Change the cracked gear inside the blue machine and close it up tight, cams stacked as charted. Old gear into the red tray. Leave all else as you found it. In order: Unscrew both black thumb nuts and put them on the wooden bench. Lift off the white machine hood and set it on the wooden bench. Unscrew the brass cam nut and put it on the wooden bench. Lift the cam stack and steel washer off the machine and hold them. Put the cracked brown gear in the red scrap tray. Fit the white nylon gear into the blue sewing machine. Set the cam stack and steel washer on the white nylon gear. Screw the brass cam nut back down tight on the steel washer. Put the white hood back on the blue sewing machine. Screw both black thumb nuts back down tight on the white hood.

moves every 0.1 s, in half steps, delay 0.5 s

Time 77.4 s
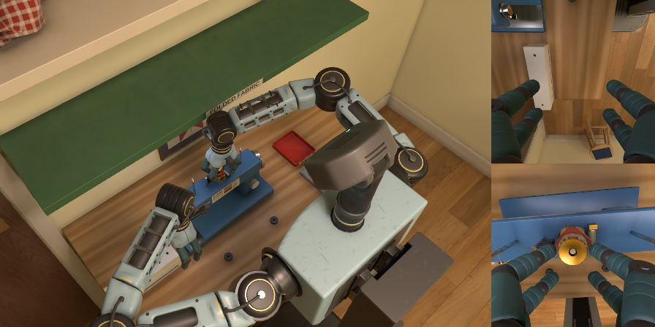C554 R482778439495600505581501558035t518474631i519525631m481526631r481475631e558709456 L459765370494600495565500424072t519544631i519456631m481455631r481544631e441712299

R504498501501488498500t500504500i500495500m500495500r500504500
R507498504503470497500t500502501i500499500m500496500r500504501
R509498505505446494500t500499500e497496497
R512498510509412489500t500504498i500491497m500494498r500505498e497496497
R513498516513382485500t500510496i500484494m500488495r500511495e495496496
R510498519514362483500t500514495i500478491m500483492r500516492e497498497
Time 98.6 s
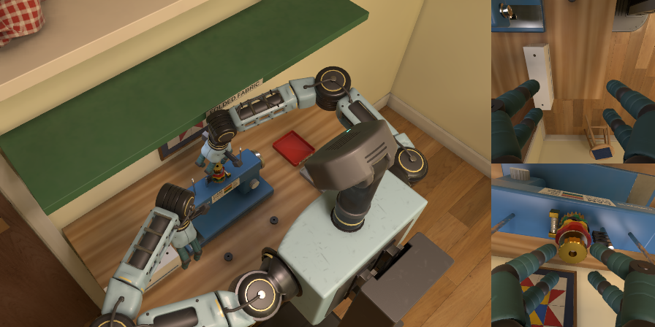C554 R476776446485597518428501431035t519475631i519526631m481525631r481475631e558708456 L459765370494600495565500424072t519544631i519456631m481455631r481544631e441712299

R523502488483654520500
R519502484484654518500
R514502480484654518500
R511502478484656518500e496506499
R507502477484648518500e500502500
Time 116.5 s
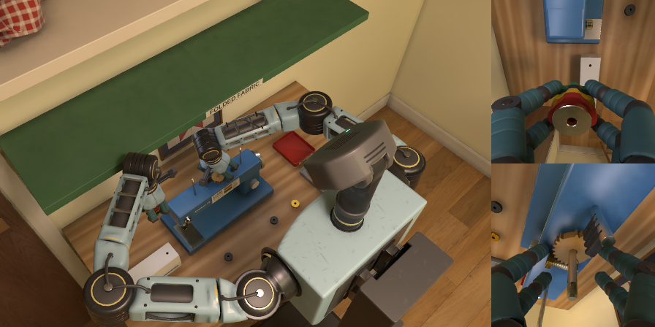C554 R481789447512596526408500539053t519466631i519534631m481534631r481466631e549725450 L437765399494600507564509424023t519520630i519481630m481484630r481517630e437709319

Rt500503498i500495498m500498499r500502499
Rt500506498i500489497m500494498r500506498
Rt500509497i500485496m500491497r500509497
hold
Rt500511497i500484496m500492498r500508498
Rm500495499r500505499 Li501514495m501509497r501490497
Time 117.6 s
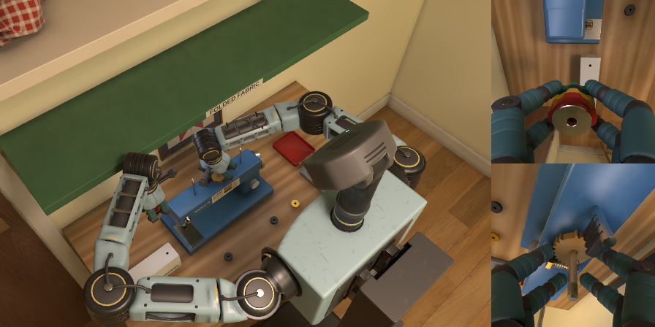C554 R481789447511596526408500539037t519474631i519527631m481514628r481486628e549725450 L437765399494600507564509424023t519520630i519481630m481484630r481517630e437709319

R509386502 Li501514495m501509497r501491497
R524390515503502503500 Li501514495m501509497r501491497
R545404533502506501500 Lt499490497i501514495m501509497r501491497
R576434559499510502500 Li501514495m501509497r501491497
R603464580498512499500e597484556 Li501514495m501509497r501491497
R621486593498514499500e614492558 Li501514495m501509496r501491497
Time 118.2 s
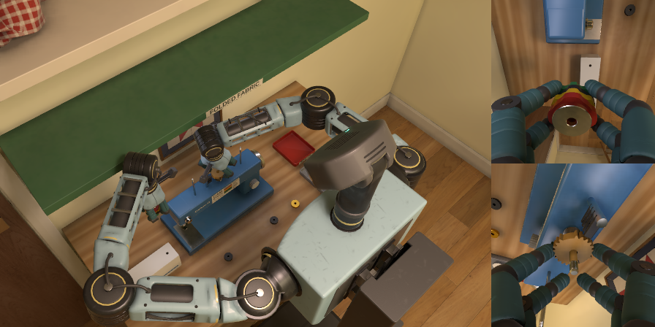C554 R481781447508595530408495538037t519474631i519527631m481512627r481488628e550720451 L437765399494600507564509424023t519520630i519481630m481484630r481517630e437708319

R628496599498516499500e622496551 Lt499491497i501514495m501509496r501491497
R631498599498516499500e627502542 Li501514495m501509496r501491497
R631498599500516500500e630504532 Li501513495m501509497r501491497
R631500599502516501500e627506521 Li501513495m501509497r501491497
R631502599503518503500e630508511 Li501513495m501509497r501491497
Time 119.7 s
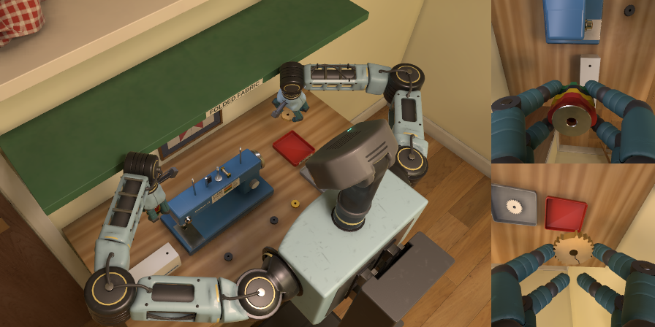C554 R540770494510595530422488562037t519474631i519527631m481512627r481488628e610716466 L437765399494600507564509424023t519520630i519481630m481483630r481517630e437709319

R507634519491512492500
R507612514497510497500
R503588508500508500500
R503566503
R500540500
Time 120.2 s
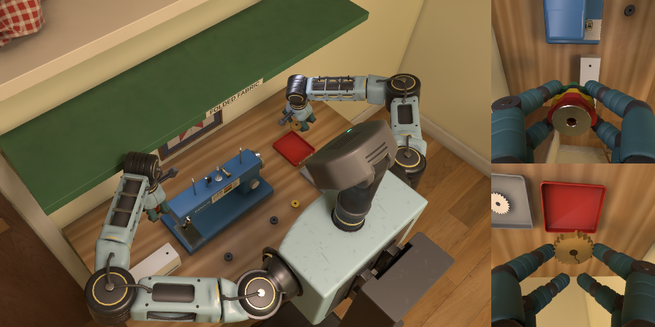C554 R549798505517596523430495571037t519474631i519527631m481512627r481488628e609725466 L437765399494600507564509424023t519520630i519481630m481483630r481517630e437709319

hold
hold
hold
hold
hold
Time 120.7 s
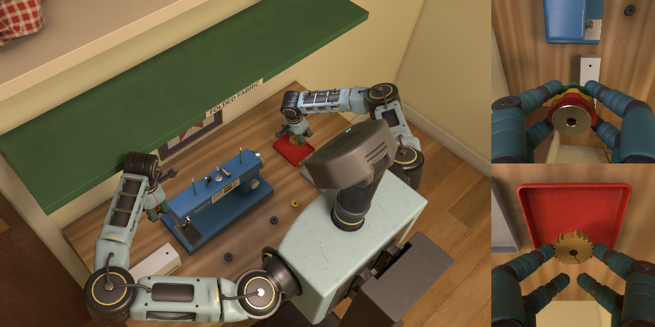C554 R551821508522596518436500576037t519474631i519527631m481512627r481488628e600734466 L437765399494600507564509424023t519520630i519481630m481483630r481517630e437709319

hold
R500500497
R498498496
hold
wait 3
R497514495
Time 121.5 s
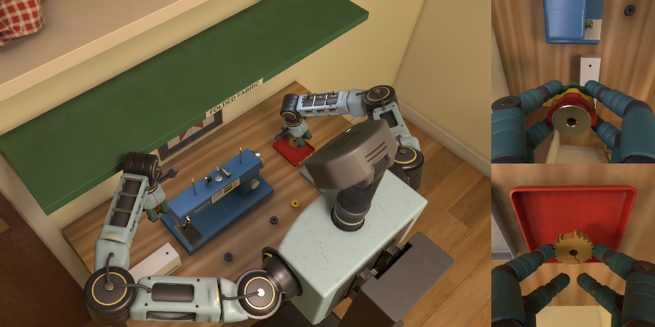C554 R550823508521596518436500576037t519474631i519527631m481512627r481488628e599735466 L437765399494600507564509424023t519520630i519481630m481483630r481517630e437709319

R494528492
R492538491
R495538493
R500536494
R501530496
R500520497
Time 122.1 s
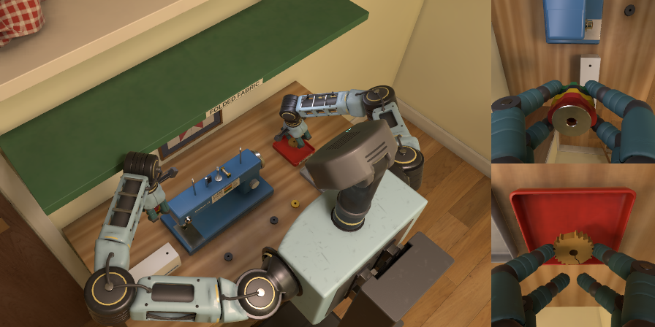C554 R550824508521596518436500576037t519474631i519527631m481512627r481488628e599735466 L437765399494600507564509424023t519520630i519481630m481483630r481517630e437709319

hold
R501502498
hold
hold
R503500500500498500500t500505499i500491498
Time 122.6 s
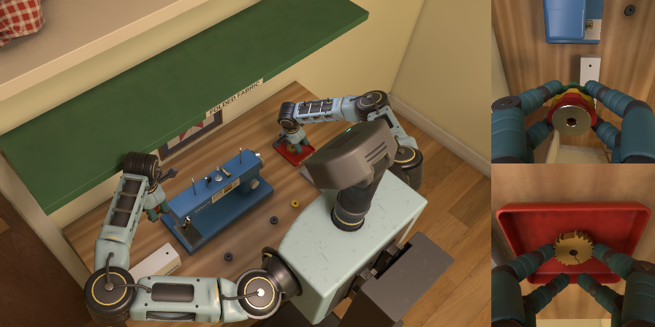C554 R549832507521596518436500577037t519474631i519527631m481512627r481488628e595739465 L437765399494600507564509424023t519520630i519481630m481483630r481517630e437709319

Rt500499500i500499500
Rt500498500i500502500m500502500r500498500
R503494497t500496500i500504500m500505500r500495500
R506472492t500492500i500510500m500516502r500484502
R514450483t500492500m500517503r500482503
R540452453t500497500i500503500m500515503r500485503e560462507
R569468422m500509502r500490502
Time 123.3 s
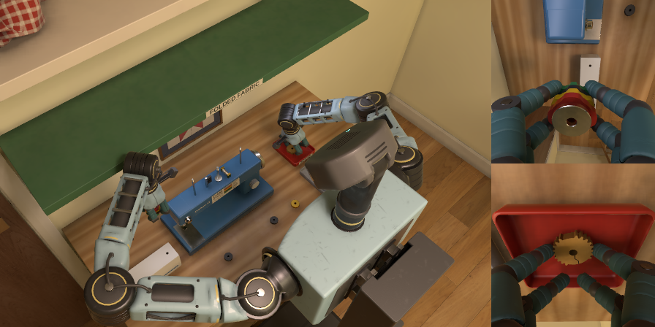C554 R549833507521596518435500576039t519472631i519528631m481512627r481488628e595740465 L437765399494600507564509424023t519520630i519481630m481483630r481517630e437709319

R591486396i500498500m500506501
R597494386498502499500
R595496389
R583498400r500499500
R565506424
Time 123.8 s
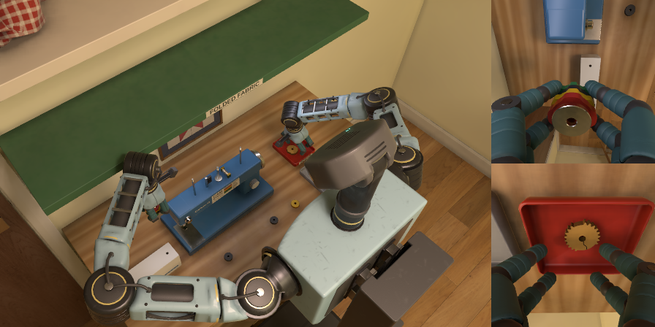C554 R552827503521596519435499576055t519465631i519536631m481529630r481470631e600737466 L437765399494600507564509424023t519520630i519481630m481483630r481517630e437709319

R544514448
R525512471
hold
hold
hold
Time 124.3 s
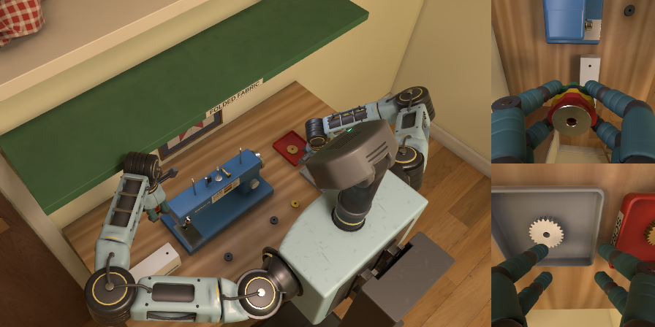C554 R570825482521596519435499576053t519466631i519535631m481534631r481467631e621732462 L437765399494600507564509424023t519520630i519481630m481483630r481517630e437708319

hold
R500502497
R500506497
R498510499
R498510499
R500510500
R501510498
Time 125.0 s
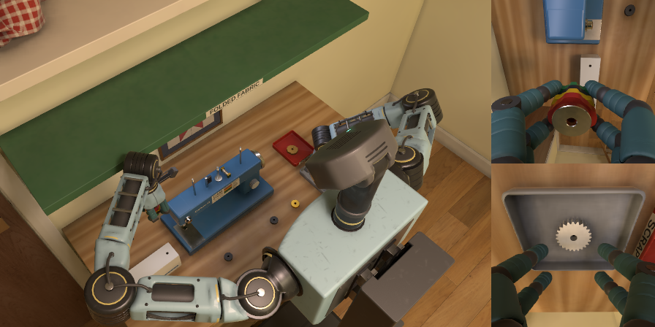C554 R574827478522596518435500576053t519466631i519534631m481534631r481466631e625732460 L437765399494600507564509424023t519520630i519481630m481483630r481517630e437708319

R501512498
R501512498
R501512498
R501512498
R501510498
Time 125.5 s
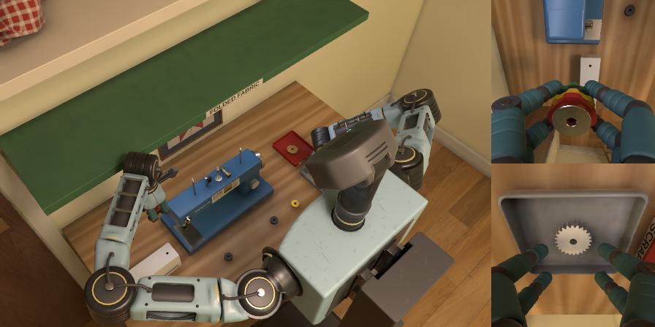C554 R574829478522596518435500576053t519466631i519534631m481534631r481466631e624732460 L437765399494600507564509424023t519520630i519481630m481483630r481517630e437708319

R500510497
R500508497
R500506497
R501498498
hold
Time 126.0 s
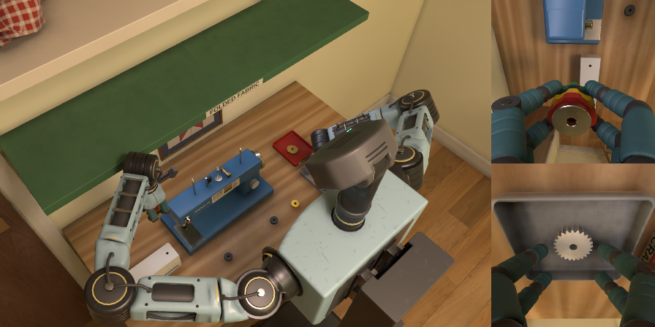C554 R574832478522596518435500576053t519466631i519534631m481534631r481466631e623733460 L437765399494600507564509424023t519520630i519481630m481483630r481517630e437708319

hold
hold
hold
hold
R501500498t500503500i500496500m500496500r500504500
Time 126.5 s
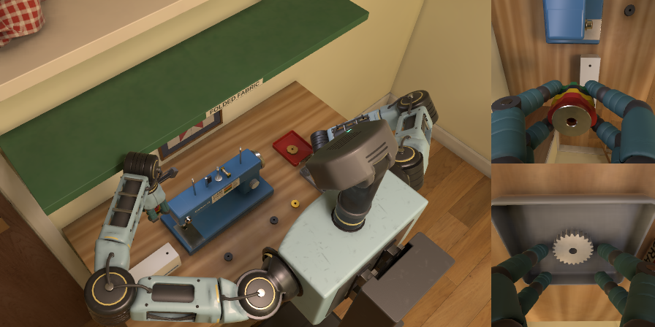C554 R574833477522596518435500576053t519466631i519534631m481534631r481466631e623734460 L437765399494600507564509424023t519520630i519481630m481483630r481517630e437708319

R501502498t500512500i500488500m500488500r500512500
Ri500488500m500488500r500512500
Rt500511500i500488500m500489500r500511500
R503502497t500500499i500495499m500498499r500502499
Rt500503498i500489497m500496498r500505498
Rt500506497i500484495m500492496r500508496
Rt500508498i500486496m500492497
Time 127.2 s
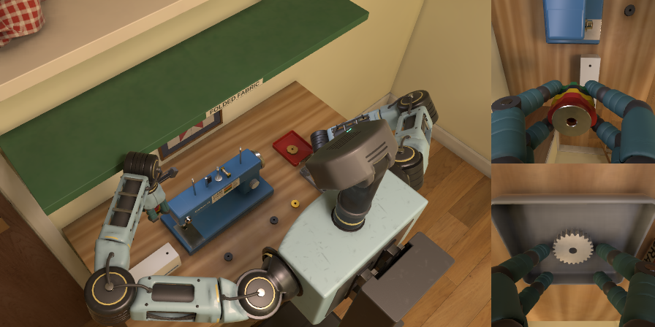C554 R574833478522596518435500576046t519470631i519531631m481530631r481470631e623734460 L437765399494600507564509424023t519520630i519481630m481483630r481517630e437708319

Rt500511498i500485496m500492498r500508497
Rr500505499
hold
Ri500484496r500501500
hold
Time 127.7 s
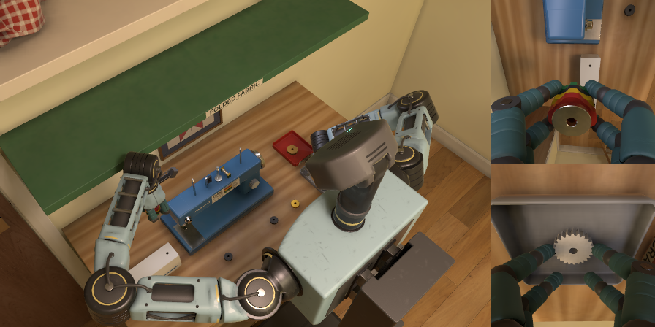C554 R574833478521596518435500576039t519473630i519527631m481519629r481482630e623734460 L437765399494600507564509424023t519520630i519481630m481483630r481517630e437708319

hold
R503470497
R503434497500498500500
R504392495500494500500t500508498i500486497m500502501r500498501
R506366492500490500500t500509498i500485496m500501500r500499500
R503350490500488500500t500510498i500484496r500501500
R498342487501488498500m500499500r500501500
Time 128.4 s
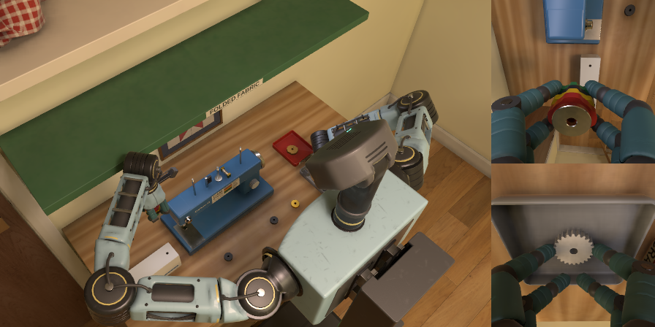C554 R574833478522596518435500576038t519474631i519528631m481511627r481489627e623734460 L437765399494600507564509424023t519520630i519481630m481483630r481517630e437708319

R488340487501486498500
R476340488500486497500
R462342486500484497500
R449348483498484499500
R426364476500484500500e439470540 Le500500503
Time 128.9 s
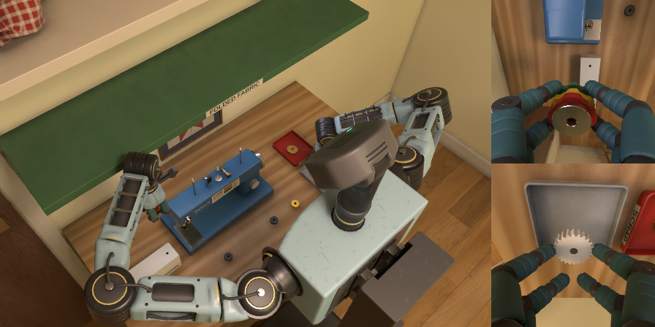C554 R574813477520596519432500573038t519474631i519528631m481512628r481488627e632727457 L437765399494600507564509424023t519520630i519481630m481483630r481517630e437708319

R404384468500484500500
R379418460501484498500
R360450454500482497500 Lt500490496i499513495m499509497r499490496
R348478450500482500500
R345492447500484500500
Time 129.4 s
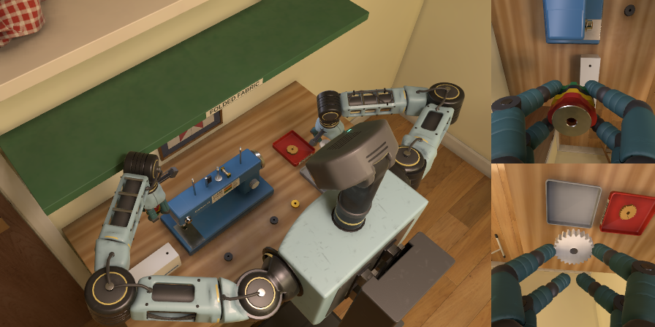C554 R569781474518596521425500566038t519474631i519528631m481511628r481489627e635721455 L437765399494600507565509424023t519520630i519481630m481483630r481517630e437708319

R347500445499484502500e336486513
R347504445499484502500e338470496
R345504447500484503500
R345504447502486504500
R347504448503486505500
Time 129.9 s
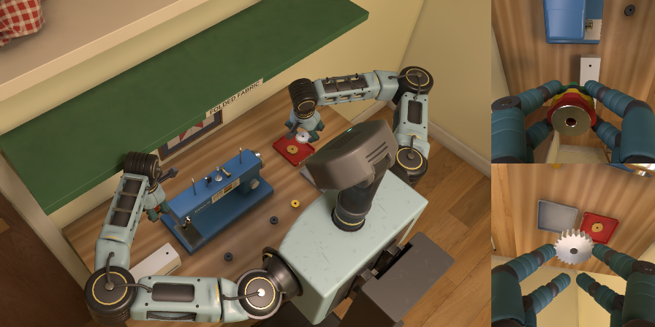C554 R545765467517596523418500557038t519474631i519528631m481511628r481489627e611717466 L437765399494600506564509424023t519519630i519480630m481483630r481517630e437708319

R351504449506486508500
R364504453508486509500
R383506458509486508500e399500440
R411512469508490506500e425502449
R437518478505492507500e450502463
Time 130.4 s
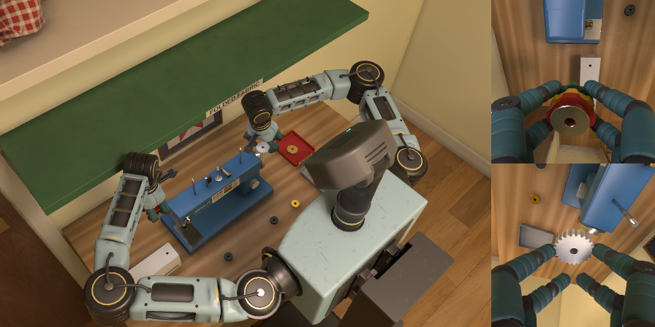C554 R513766457515596525412501548038t519474631i519528631m481511628r481489627e578713466 L437765399494600507564509424023t519519630i519480630m481483630r481516630e437708319

R465526489e467512477
R483532496
R496526499
hold
R501506498
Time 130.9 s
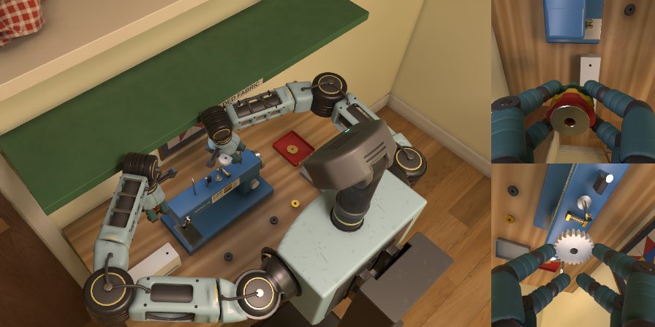C554 R486767448510595530408497540038t519474631i519528631m481511628r481489627e554713454 L437765399494600507565509424023t519519630i519480630m481483630r481516630e437708319

hold
hold
hold
hold
R504498501
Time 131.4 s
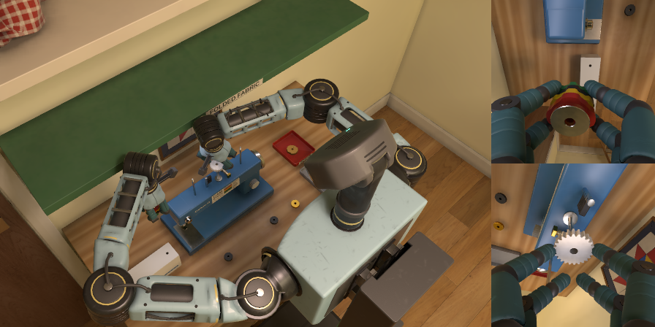C554 R481772447507595531408494538038t519474631i519528631m481511628r481489627e551715452 L437765399494600507564509424023t519519630i519480630m481483630r481516630e437708319

hold
R506498502
R506498502
hold
Lt500491498i499515495m499510496r499492497
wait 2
R504500498
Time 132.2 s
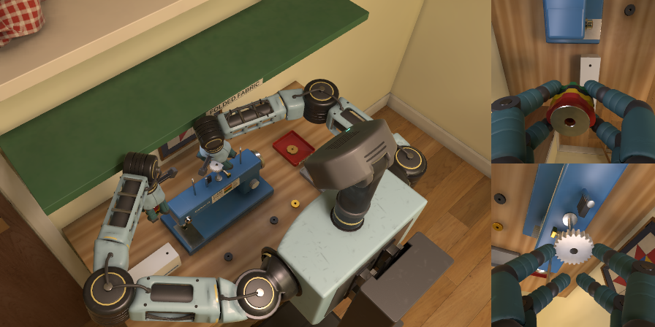C554 R481772447507595531408494538038t519474631i519528631m481511628r481489627e551715452 L437765399494600507564509424023t519519630i519480630m481483630r481516630e437708319

R504504498498500499500
R504508498
R504510498
R504512498
R504512498
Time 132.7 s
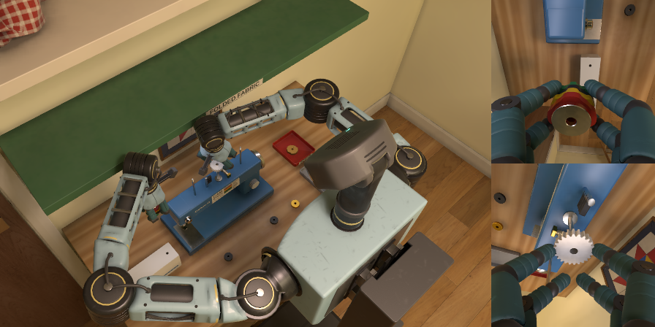C554 R481772447507595531408494538038t519474631i519528631m481511628r481489627e551715452 L437765399494600507564509424023t520519630i519480630m481484630r481517630e437708319

R504512501
R504512501
R504512501
R503514500
R503514500
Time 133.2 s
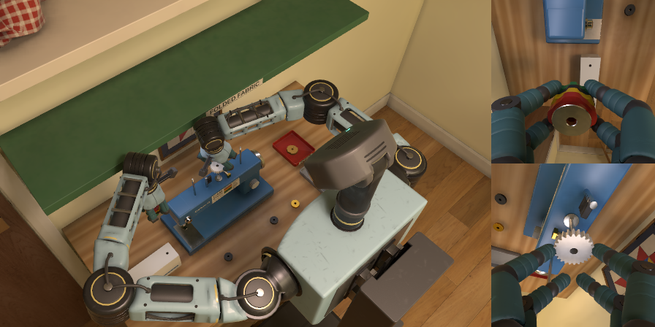C554 R481774447508595530408495538038t519474631i519528631m481511628r481489627e551716452 L437765399494600507564509424023t520519630i519480630m481484629r481517630e437708319

R503514500
R503512500
R504512498
R504512498498500499500
R503512500
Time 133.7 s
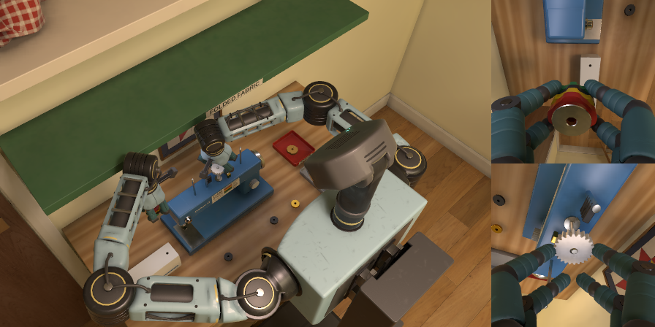C554 R481777447508595530408495538038t519474631i519528631m481511628r481489627e551718452 L437765399494600507564509424023t520519630i519480630m481484629r481517630e437708319

R503514500
R503514500498500499500
R503514500
R503512500497500497500
R503512500
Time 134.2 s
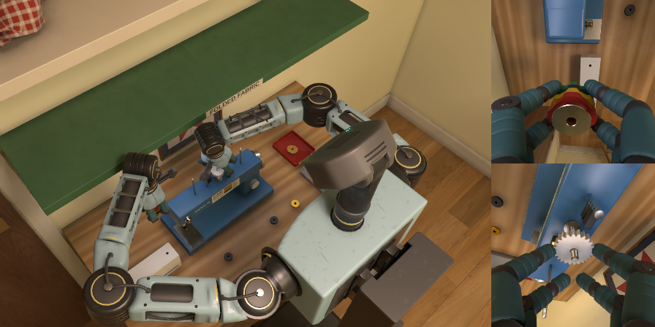C554 R481780447508595530408495538038t519474631i519528631m481511628r481489627e551719452 L437765399494600507564509424023t520519630i519480630m481484629r481517630e437708319

R503512500497500497500
R503514500497500497500
R503514500497500497500
R503514500
R503512500
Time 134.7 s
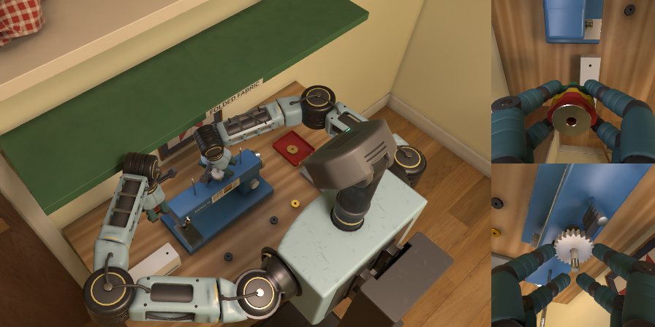C554 R481783447509595529408497539038t519474631i519528631m481511628r481489627e550721451 L437765399494600507564509424023t520519630i519480630m481484629r481517630e437708319

R504512501
R504512501
R504512501
hold
hold
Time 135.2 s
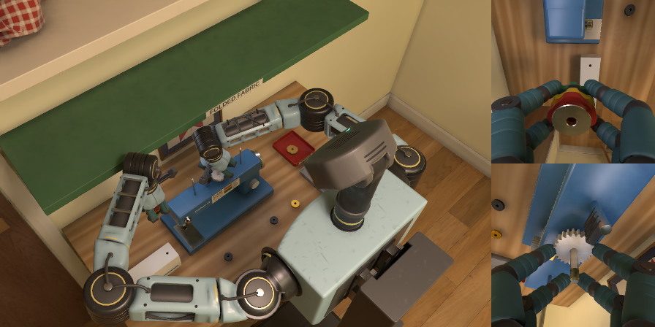C554 R481786447511596527408500539038t519474631i519528631m481511628r481489627e549723450 L437765399494600507564509424023t520519630i519480630m481484629r481517630e437708319

hold
hold
hold
Rt500508498i500487497
R504500498498498499500t500503499i500495499
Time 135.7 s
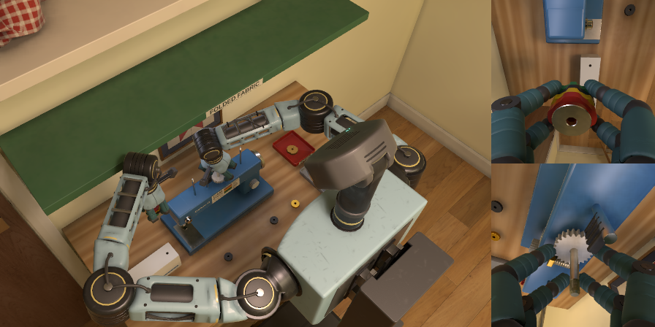C554 R481788447511596527408500539038t519474631i519528631m481511628r481489627e549724450 L437765399494600507564509424023t520519630i519480630m481484629r481517630e437708319

Rt500499500i500501500m500501500r500499500
R504494498500498500500t500497500i500503500m500503500r500497500 Lt499490496m501508497
R504466498505500504500t500495500i500504500m500505500r500495500e506478505
R504430498508502506500t500490500i500509500m500518502r500482502e509460511
R508398499508502506500t500494500i500507500m500518503r500482503e512446510
R517386499502494504500t500498500i500501500m500516502r500484502e521444515 L506498500
R552410500494462500500m500509501r500491501 L516498509
R594448501485426495500m500505501r500495501 L530498523
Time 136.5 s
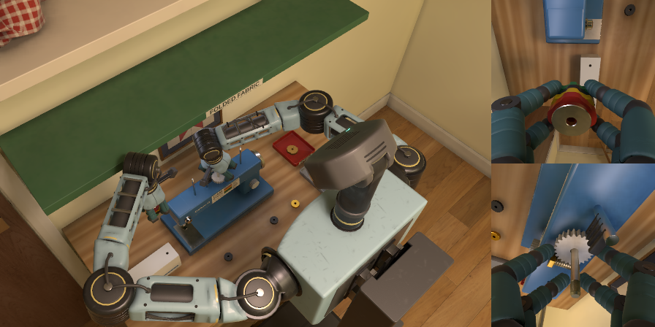C554 R481788447511596527407500538043t519472631i519531631m481513628r481488628e549724450 L437765399494600507564509424023t519519630i519480630m481484630r481517630e437708319

R634486504475392486500 L550498540
R658514506469374478500 L565498553
R663536503468362473500e653518552 L574498561
R660556497474356472500 L576500562
R644578491482354474500 L577500561
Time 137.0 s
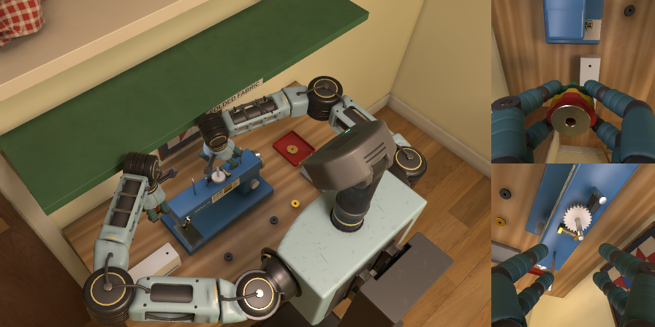C554 R485770447505596529404497529053t519466631i519535631m481532630r481468630e553715454 L438765399494600507565509424023t519519630i519480630m481483630r481517630e437708319

R629600487488352480500 L579498562
R608624484496356486500 L579498562e524488586
R589642482498360493500 L579498565e528488584
R572652480500366497500 L579500565e532490583
R561656478500370497500 L577500563
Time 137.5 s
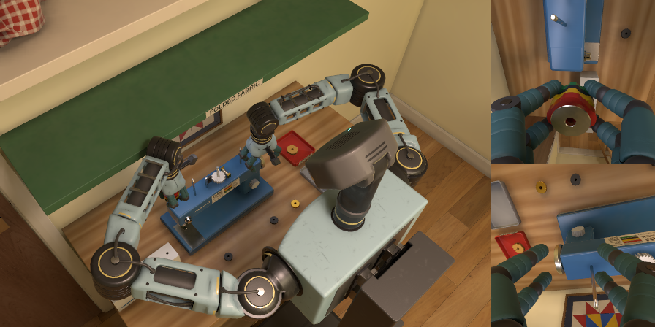C554 R515775447501599512419507442052t519466631i519534631m481534631r481466631e583716467 L451765411494600506565509424023t519519630i519480630m481483630r481517630e438707330

R552646479500380500500e526538491 L577500561
R544632480500394500500 L573500560
R531602485500424500500 L561504558504500501500
R521574491500456500500 L547510556506502502500
R510542495 L527518552510502506500
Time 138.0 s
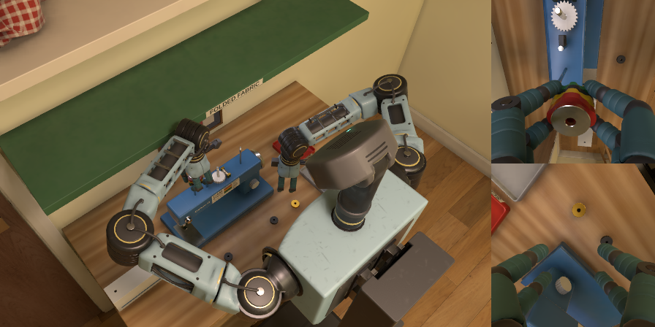C554 R534802445498600509504509401052t519466631i519534631m481534631r481466631e603726467 L466765424494600506565508424023t519519630i519480630m481483630r481517630e443705347

L511526546511500509500
R500504497502498501500 L500532534509500508500
R500500497 L496536520
L495534509
L499528502
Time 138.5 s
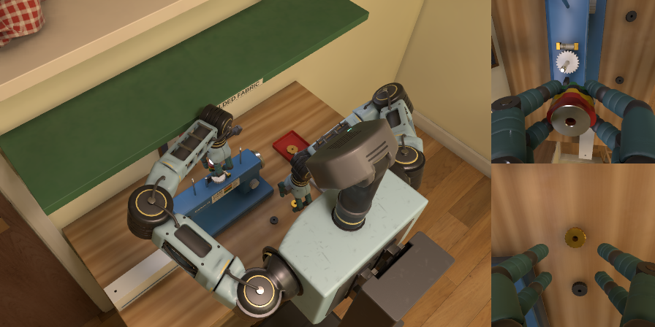C554 R541825442494600506559509420052t519466631i519534631m481534631r481466631e606733466 L479766437493599507564510424023t519519630i519480630m481483630r481517630e451705362

hold
hold
Lt499491497i501515494m501509497r501492497
hold
hold
